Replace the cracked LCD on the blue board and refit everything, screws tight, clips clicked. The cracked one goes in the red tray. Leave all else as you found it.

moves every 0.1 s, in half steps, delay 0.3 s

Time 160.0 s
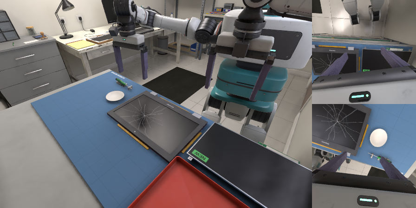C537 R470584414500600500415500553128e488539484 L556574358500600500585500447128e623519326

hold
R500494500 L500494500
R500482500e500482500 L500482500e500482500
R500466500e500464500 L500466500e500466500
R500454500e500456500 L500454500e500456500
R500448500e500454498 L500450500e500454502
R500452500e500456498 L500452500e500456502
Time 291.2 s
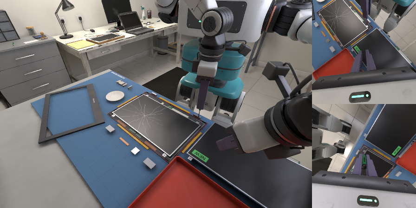C537 R536589360500600500447500415013e498479409 L540585315486587548596500528014e612538322

hold
R502508500
R502514500500492500500
R500512500500454500500
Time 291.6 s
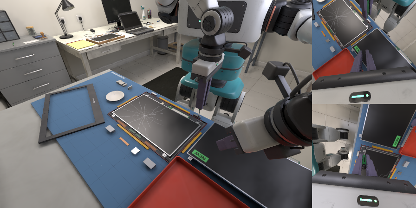C537 R536589360500600500439500421013e499479409 L540585315486587548596500528014e612538322

R500508500500412500500
R500508500500392500500
R500508500500388498500
R500508500502388498500
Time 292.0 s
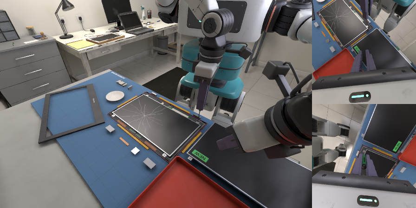C537 R536590360499600500468500405013e496481408 L540585315486587548596500528014e612538322

R500508500502388498500
R500508500500386498500
R500508500500386498500
R500508500500388498500
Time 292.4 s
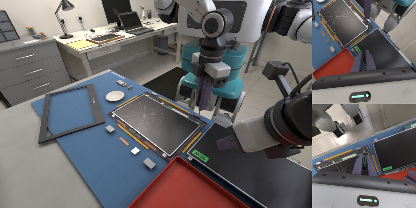C537 R536590359499600500549501413013e489488406 L540585315486587548596500528014e612538322

R500508500500388500500
R500508500500388500500
R500508500502388498500
R498508500502388498500
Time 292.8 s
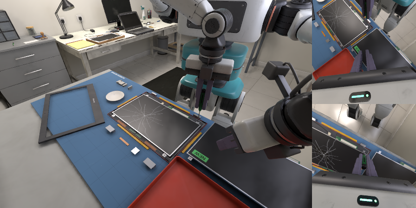C537 R536590359499600500598501478013e483495405 L540585315486587548596500528014e612538322

R498508500500388498500e486524498
R500508500500386500500
R500508500500386500500
R500508500500388500500
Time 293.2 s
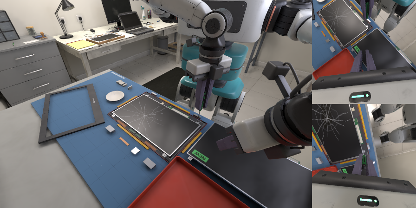C537 R536590359500600500582500557013e480500404 L540585315486587548596500528014e612538322

R498508500500388500500
R498508500502388500500
R498508500502388500500
R498508500500388500500e492518499
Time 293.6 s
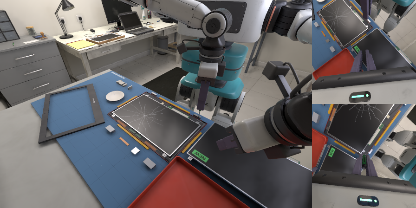C537 R536590359500600500512500599013e478505403 L540585315486587548596500528014e612538322

R498508500500388500500e494516499
R500508500500388500500e494518499
R500508500500388500500e497520496
R500508500500386500500e497520496
